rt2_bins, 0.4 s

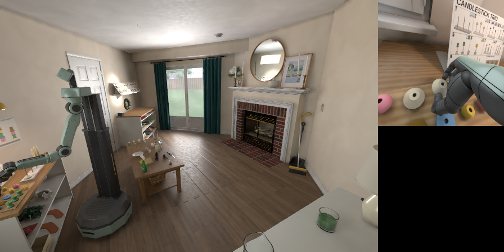R 601 -387 48, 32 -1 -95, -2 -100 0, 28, tips 22 24 130, 22 89 131, 8 52 83, -13 50 74. Base. Camera 1353 1292 853, -94 -16 -29, -15 99 -4

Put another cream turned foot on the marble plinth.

0 87 114 156 129 129 121 227 128 131 126 129 124 127 128 129 126 128 129 126 128 128 128
